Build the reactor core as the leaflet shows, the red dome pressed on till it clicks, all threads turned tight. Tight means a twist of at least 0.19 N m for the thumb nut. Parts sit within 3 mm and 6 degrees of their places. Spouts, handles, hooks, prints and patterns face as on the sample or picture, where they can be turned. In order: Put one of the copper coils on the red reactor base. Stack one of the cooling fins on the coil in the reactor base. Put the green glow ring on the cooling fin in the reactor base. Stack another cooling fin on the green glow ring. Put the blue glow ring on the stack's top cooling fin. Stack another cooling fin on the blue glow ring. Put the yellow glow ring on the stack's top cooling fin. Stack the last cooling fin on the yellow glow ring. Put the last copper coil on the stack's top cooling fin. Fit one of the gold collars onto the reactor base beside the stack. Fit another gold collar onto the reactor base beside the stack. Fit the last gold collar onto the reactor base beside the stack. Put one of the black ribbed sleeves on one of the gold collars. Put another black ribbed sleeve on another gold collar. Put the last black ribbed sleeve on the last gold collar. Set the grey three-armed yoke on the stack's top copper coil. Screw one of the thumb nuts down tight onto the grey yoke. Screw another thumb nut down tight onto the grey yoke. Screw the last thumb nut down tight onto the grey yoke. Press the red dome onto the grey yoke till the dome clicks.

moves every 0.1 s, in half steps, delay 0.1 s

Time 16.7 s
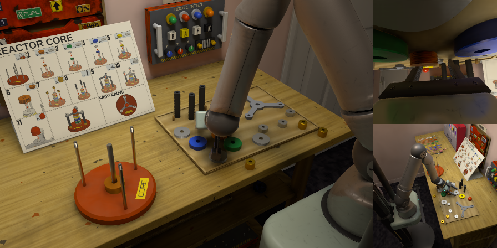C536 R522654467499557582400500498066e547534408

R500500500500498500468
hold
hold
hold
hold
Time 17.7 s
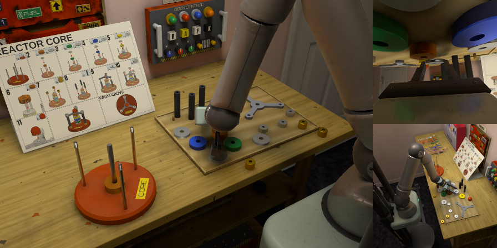C536 R520647465498557582400500498046e551529403

R452432449500512500500
R445436441500518500500
R442440438500520500500
R443444435500522500500
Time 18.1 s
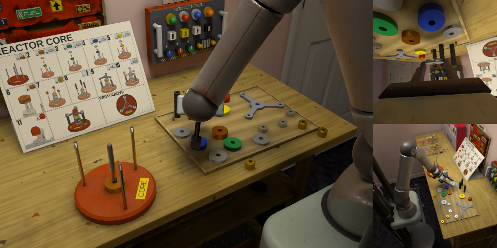C536 R509633452508557582401500510046e555525393

R441448434500522500500
R441452434500522500500
R440456432500522500500
R437460429502522499500
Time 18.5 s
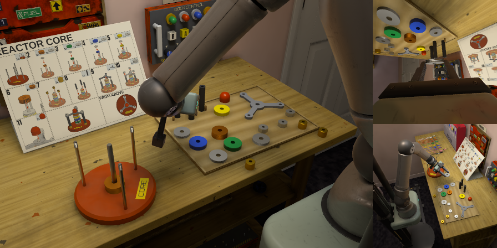C536 R496622437522558579404500527046e550527389

R433466428502522499500
R433474428500522500500
R432480426500520500500
R431484424500520500500
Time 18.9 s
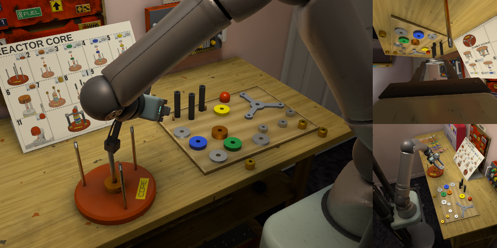C536 R481615420535557574409500542046e537534385

R431490424500520500500
R432498426502518499500
R438506431502514499500
R448512442500508500500
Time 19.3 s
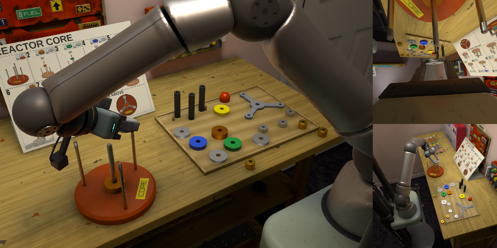C536 R466614403545557569416500555046e522547379

R466516463
R481518481
R494510494
hold
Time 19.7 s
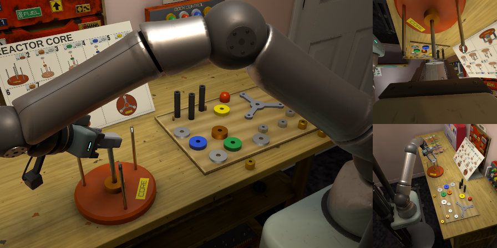C536 R461618397546557568417500556046e518553376

R501500502
hold
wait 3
R500502500
R500506500
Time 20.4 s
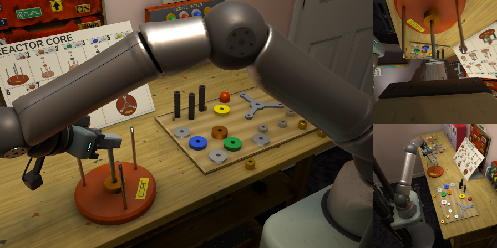C536 R461618398546557568417500555046e518553376

R500508500
R500510500
R500510500
R500508500
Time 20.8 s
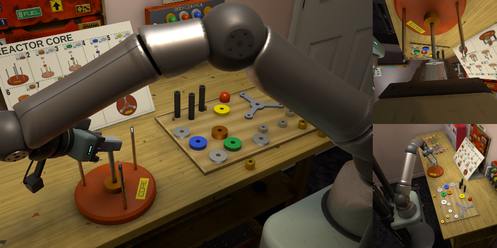C536 R461620398546557568417500555046e517554376

R500504500
hold
hold
R500510500e496506508
R500522500
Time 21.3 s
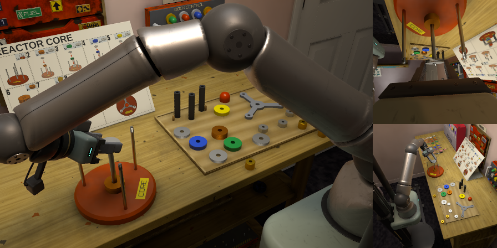C536 R461621398546557568417500555046e517555377

R500542500
R500560500
R500572500
R500574500
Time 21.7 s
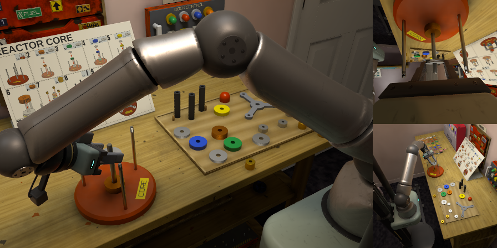C536 R461631398546557568417500556046e513560377

R500564500
R500550500
R499534498
R500520500
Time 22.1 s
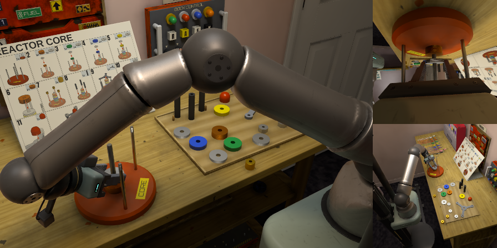C536 R461644398546557568417500555046e510565377

R500508500
R500502500500500500513
hold
hold
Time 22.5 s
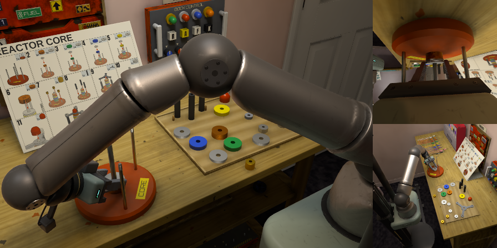C536 R461646398546557568417500555059e510566377

hold
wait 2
R500486500
R501468502
R506440504
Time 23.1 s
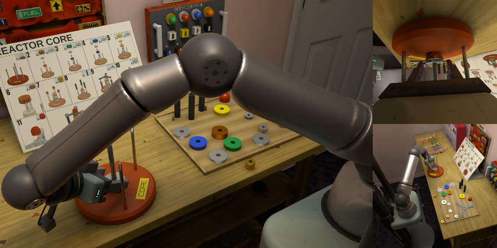C536 R461644398546557568417500555059e511564377

R513418506
R525406512
R537408521500500500508
R554420532
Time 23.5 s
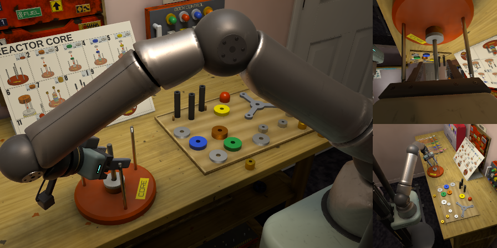C536 R465626400545557568417500555060e520551379

R569438539500498500500
R582460546500494500500
R587478548500490500500
R587496550500490500500
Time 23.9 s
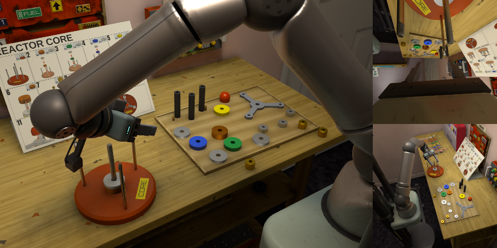C536 R481614410543557570415500552067e537535383

R589508549500490500500
R587518550499490498500
R587526548499490498500
R585532549500490500500
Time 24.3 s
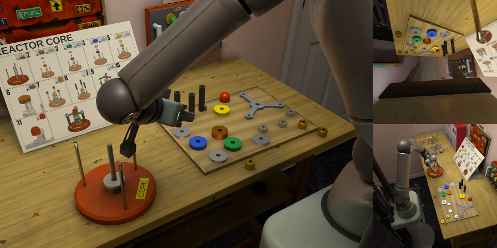C536 R501617421537557573411500545067e551526385

R587534548500492500500
R584540545500492500500
R579548544500490500500
R574556542500490500500
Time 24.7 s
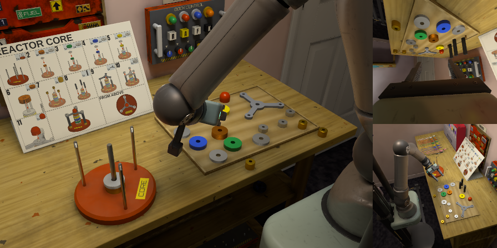C536 R520625432531557576408500538067e560522386

R566564536500490500500
R547572526
R529570517498496501500
R514554510
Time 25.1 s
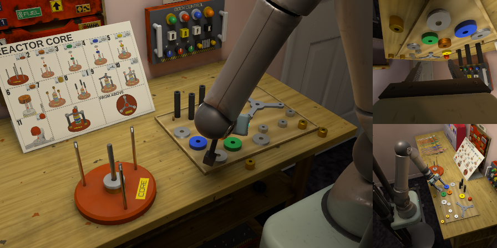C536 R532640439527557578406500533067e554525391

R507534502500500500500
hold
hold
R500500500
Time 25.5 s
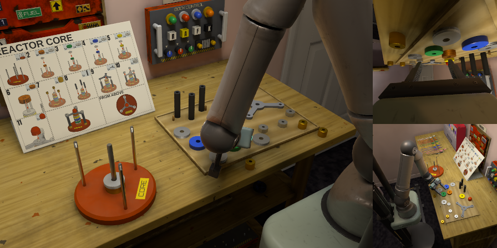C536 R533646440526557578405500532067e550528393

hold
hold
hold
hold
R500508500
